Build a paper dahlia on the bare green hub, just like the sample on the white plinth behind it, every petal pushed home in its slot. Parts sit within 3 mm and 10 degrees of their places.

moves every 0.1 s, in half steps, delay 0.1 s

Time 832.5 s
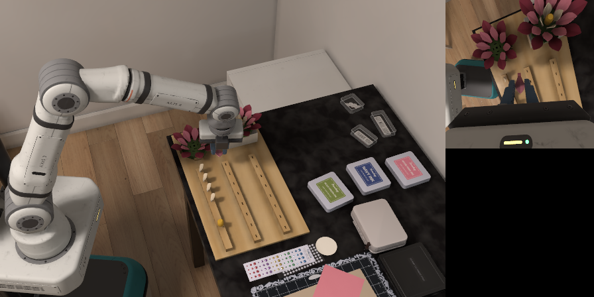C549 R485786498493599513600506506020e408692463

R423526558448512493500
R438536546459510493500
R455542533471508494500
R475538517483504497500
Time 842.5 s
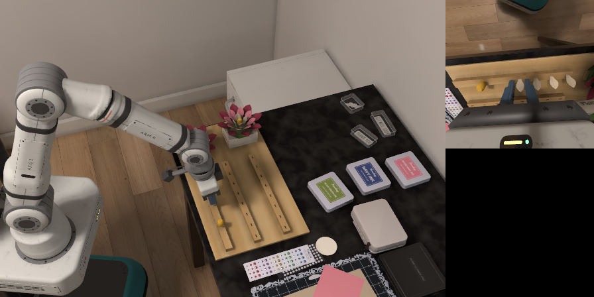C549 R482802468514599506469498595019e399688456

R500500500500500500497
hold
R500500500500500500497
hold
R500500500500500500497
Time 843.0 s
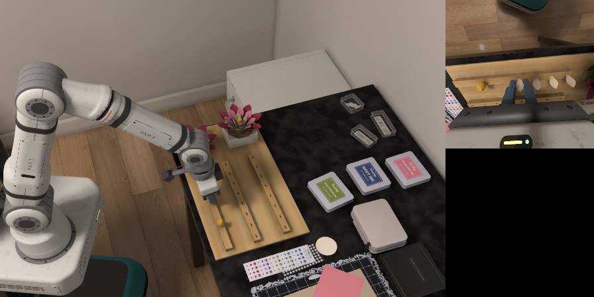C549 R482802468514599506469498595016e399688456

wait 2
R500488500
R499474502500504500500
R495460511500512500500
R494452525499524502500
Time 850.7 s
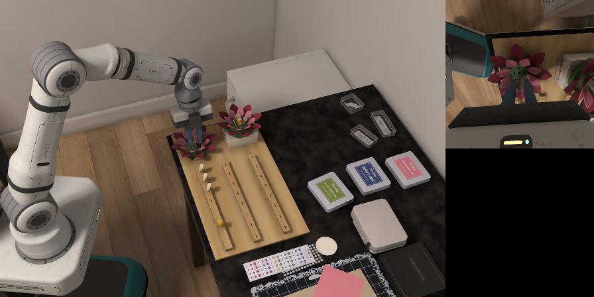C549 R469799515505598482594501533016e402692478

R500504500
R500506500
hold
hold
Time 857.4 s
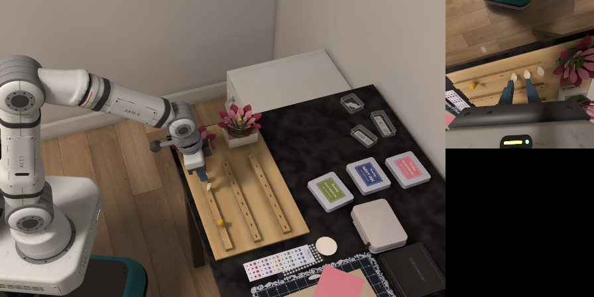C549 R477792478521598505477500597025e388685457

R505524492498488499500
R503516499
hold
R500500500
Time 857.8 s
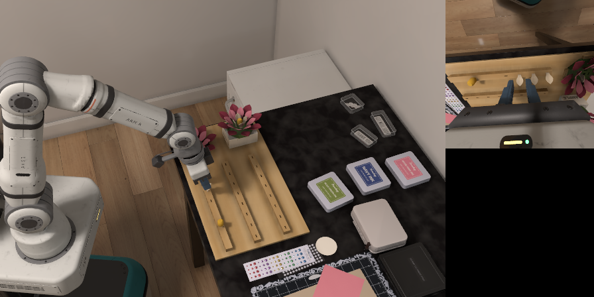C549 R478796476521598506469500595025e391685457

hold
hold
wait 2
R503510499503500499500
R504520500
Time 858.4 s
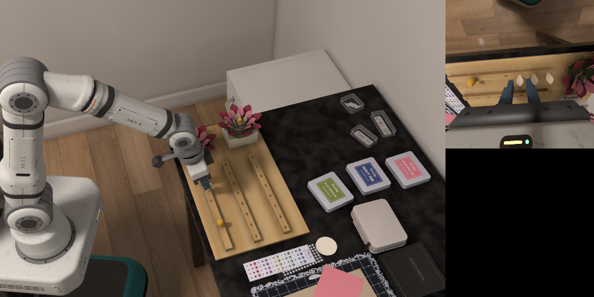C549 R478797476521598507469500595025e391685457

R506524501
R504520500
R503514499
R502508501
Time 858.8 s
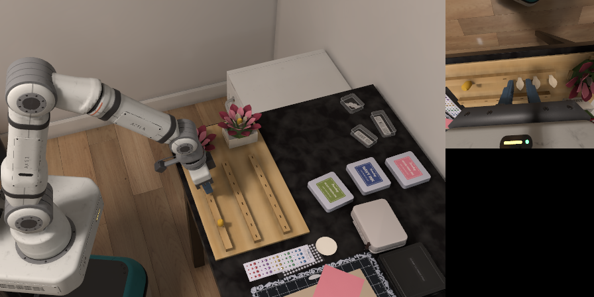C549 R479801477521597507469499595025e394686457

hold
R500502500
R500500500501500498497
R500500500
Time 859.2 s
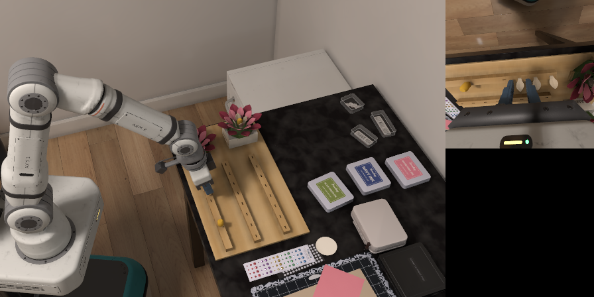C549 R479802477521597508469499595025e395686458

hold
R500500500500500500497
R500500500500500500497
hold
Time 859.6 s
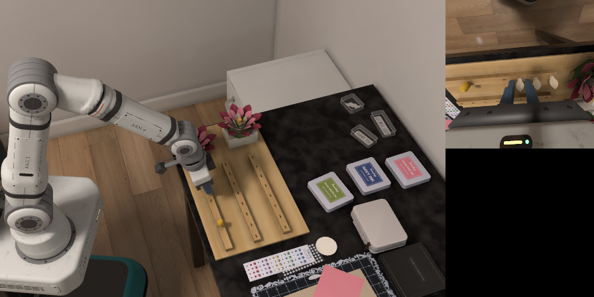C549 R479802477522597508469499595019e395686458

R500500500500500500497
hold
R500500500500500500497
hold
R500500500500500500497
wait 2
R500488500
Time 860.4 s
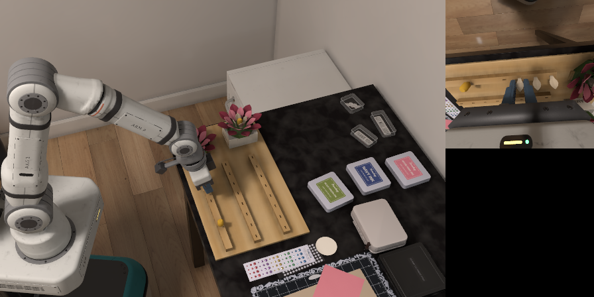C549 R479802477522597508469499595016e395686458

R499474502499498502500
R495458511499488502500
R493448526498474503500
R488444545497456505500
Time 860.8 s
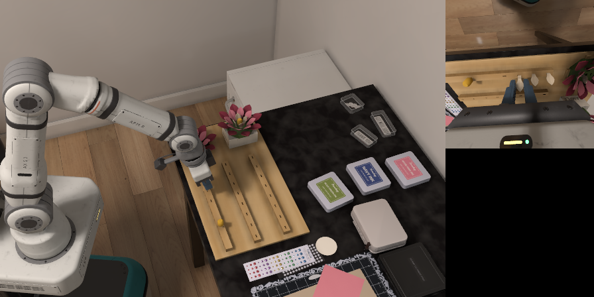C549 R479797478521597508465500594016e392685457

R484448559497442505500
R481462564497434505500
R482476567498432503500
R482490567500432504500
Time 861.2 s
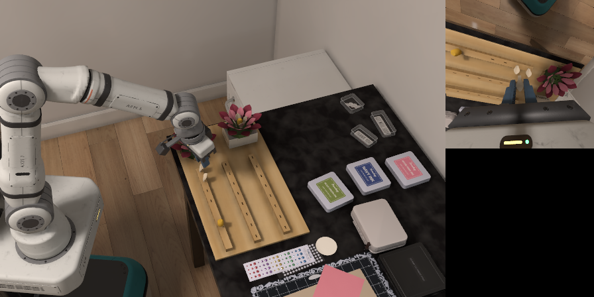C549 R476786491512598513427500568016e389685459

R482496567502432504500
R482502567503430502500
R482508567506432501500
R482518567509432501500
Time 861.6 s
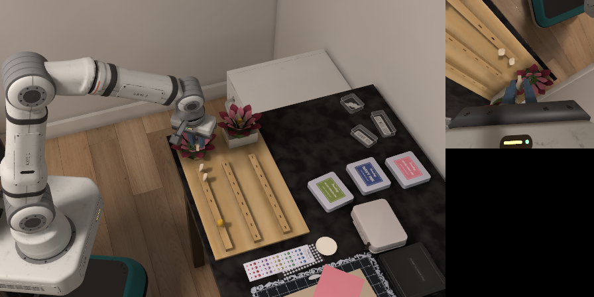C549 R472785504503598518404498529016e392686462

R481528564510434499500
R484538556508442498500
R487546546508452498500
R494544529506470499500
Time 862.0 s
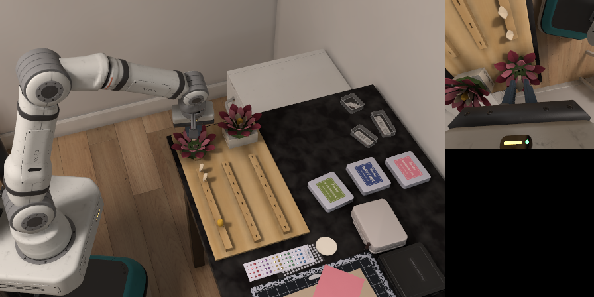C549 R468792519493597523403498477016e400690469

R497534512503488499500
R499518502
hold
hold
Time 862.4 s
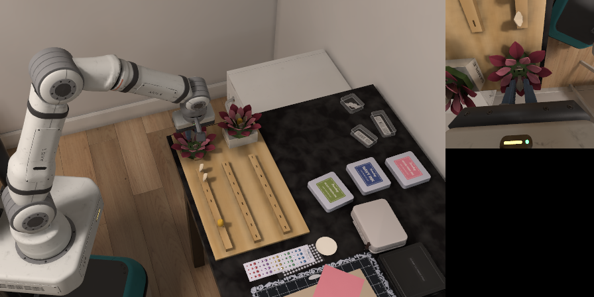C549 R467798521491597524405499468016e403691471

hold
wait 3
R498500499506500499500
R498502499509502496500
hold
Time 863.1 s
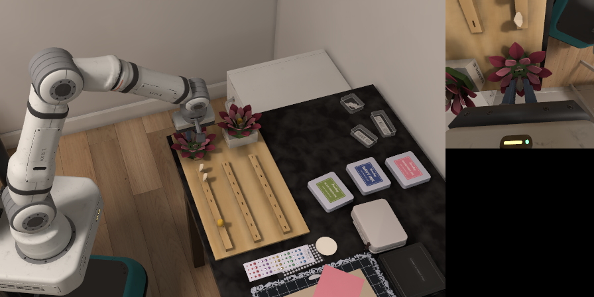C549 R467799521492596527405501468016e402690470

R500502500503502499500
R500504500
R500504500
R499506502
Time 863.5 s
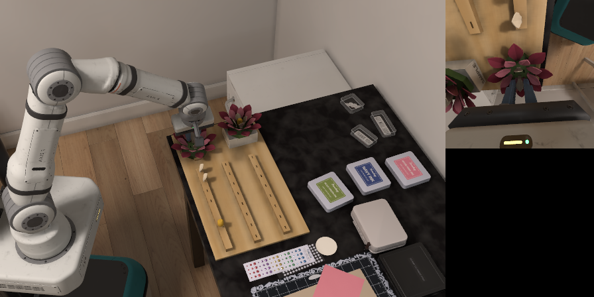C549 R467799521493595529405502470016e402690470

R500506500
hold
hold
hold
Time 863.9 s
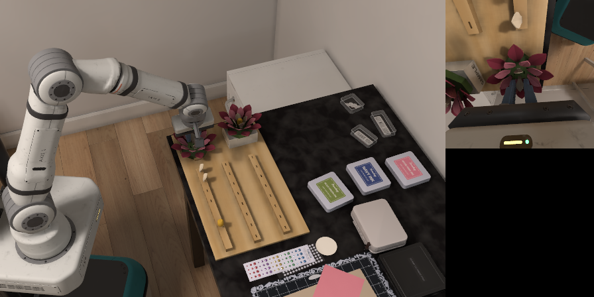C549 R467800521493595529405502470016e403691470

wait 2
R500504500503500499500
R500510500506500501500
R500510500506500501500
R500508500504500500500
hold
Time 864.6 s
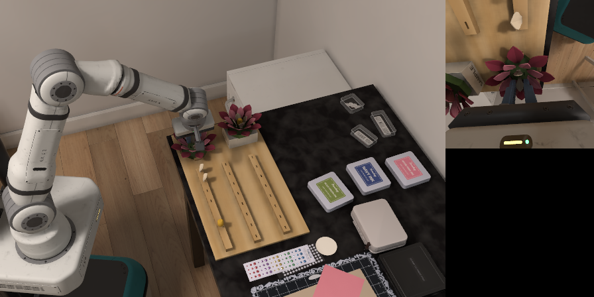C549 R467802521492594532405502470016e404691470

R500502500500500500503
hold
hold
hold
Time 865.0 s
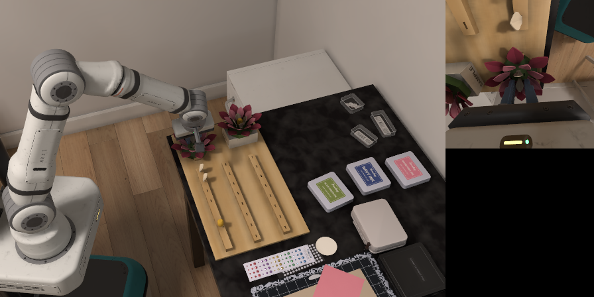C549 R467802521492594533405503470019e404691470

hold
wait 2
R500484496500502500500
R502468489499506502506
R504462482496522502500
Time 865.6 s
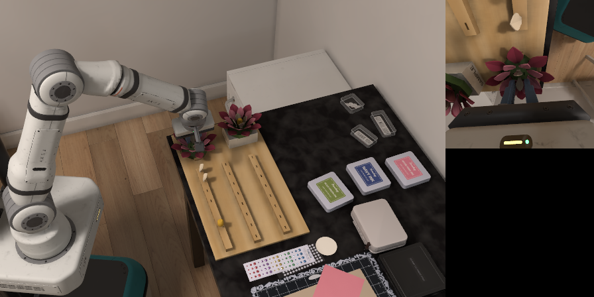C549 R467799520492594532404502472021e402690469

R507464474493542503500
R507472467491554504500
R507480462491560504500
R507488462492562502500
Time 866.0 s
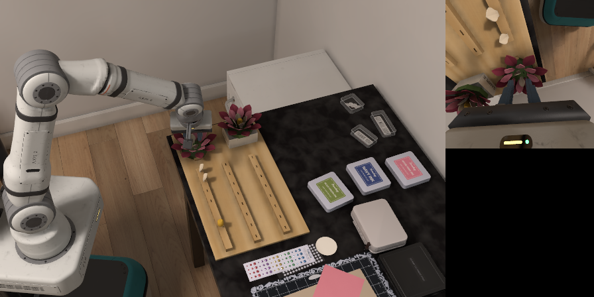C549 R469793513501596528400499508025e395687465

R507490462494564501500
R509490463496564500500
R509492463497564501500
R506492464500564500500
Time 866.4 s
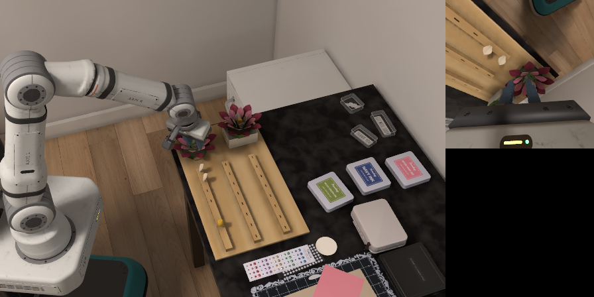C549 R471791505513597521416499554025e390685462

R506496464502564497500
R509498463503562495500
R508502465503560495500
R507508469505552496500
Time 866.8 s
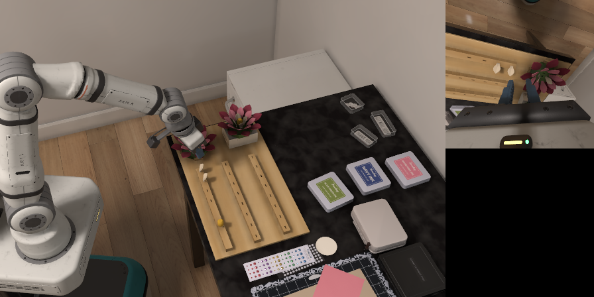C549 R472791497524596514449500586025e385684459

R506514475505542496500
R507520485504526498500
R508522495501512498500
R504516500
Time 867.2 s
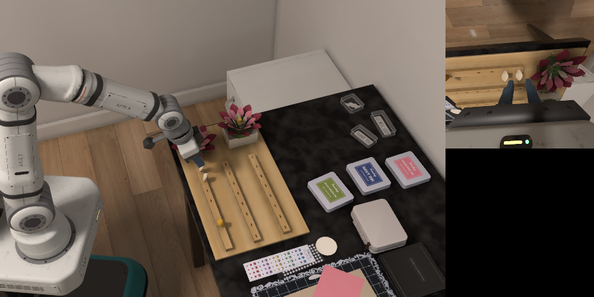C549 R474794494529595512468498595025e385684459

hold
R498500499500500500500
hold
hold
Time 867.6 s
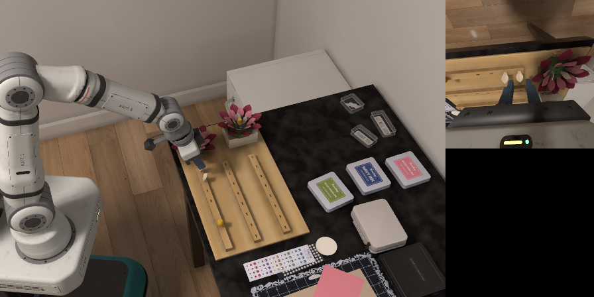C549 R474795494529595511469498595025e386684460

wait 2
R503510502
R507520504498502499500
R507524504
R503518502
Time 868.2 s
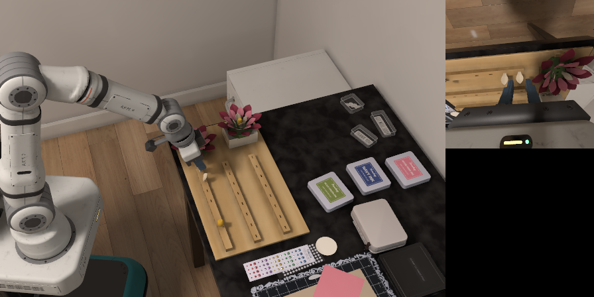C549 R475798494529595510469499595025e388685460

R504512500
R504508500
hold
R500502500
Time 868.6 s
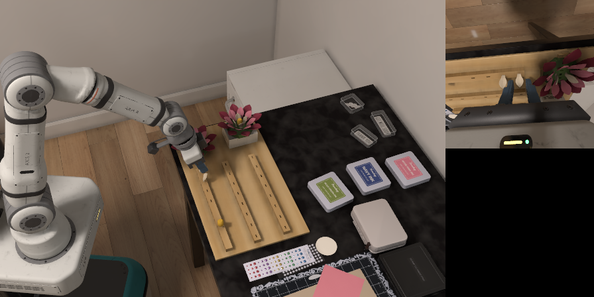C549 R476801495529595510469499595025e391686462

R500500500500500500497
R500500500
hold
R500500500500500500497
